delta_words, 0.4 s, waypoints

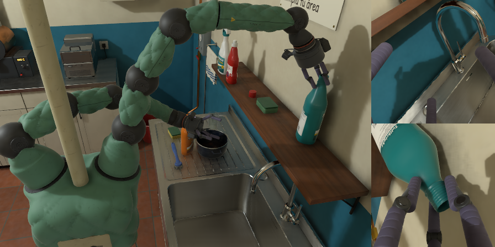R 456 406 873, 56 83 7, 30 -28 91, 35. L 144 731 1029, 85 0 -52, -52 0 -85, 102. Camera 1970, 0 55 83, 100 0 0

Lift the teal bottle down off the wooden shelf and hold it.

R left 43 up 32 away 2 ccw 8 tipright 1 close 15 L left 1
